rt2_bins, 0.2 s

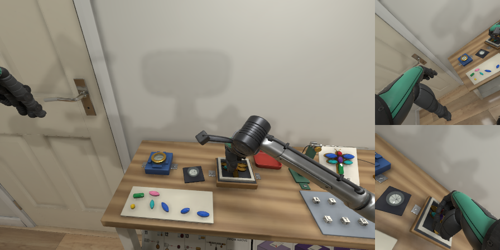R 586 -91 34, 0 -1 -100, 100 -3 0, 0, tips 18 37 107, 19 54 109, 6 43 74, -10 40 66, -22 39 59. L 380 300 297, 0 0 -100, -100 0 0, 96, tips 15 12 123, 21 -106 124, 4 -106 125, -13 -107 122, -28 -104 102. Base. Camera 182 7 434, 85 7 -52, 7 -100 -1

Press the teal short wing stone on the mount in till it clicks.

0 128 128 128 128 128 128 255 128 130 128 128 128 128 128 128 128 128 128 128 128 128 128 128 128 128 128 128 128 0 128 128 128 128 128 128 128 128 128 128 128 128 128 128 128 128 128 128
